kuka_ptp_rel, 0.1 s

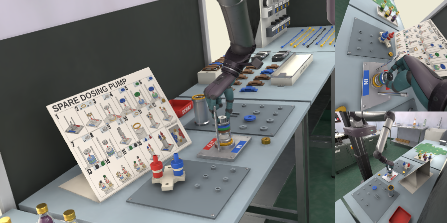R joints -24 94 -43 95 -52 -73 30, 488 5 911, 2 -1 -100, 54 84 0, 13, tips 16 26 124, 16 63 125, 6 45 63, -10 42 56, -22 42 51. Torso joints 976. Base. Camera -13 1119 1369, 50 -80 -32, -86 -49 -13

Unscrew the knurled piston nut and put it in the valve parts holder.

PTP_REL {A1 -0.45, A2 -0.56, A3 0.83, A4 1.62, A5 2.08, A6 1.32, A7 -0.03}
GRIP(0.0)
SET_thumb({thumb_x 1.7, thumb_y -7.3, thumb_z 2.3})
SET_index({index_x -0.6, index_y 4.3, index_z 1.2})
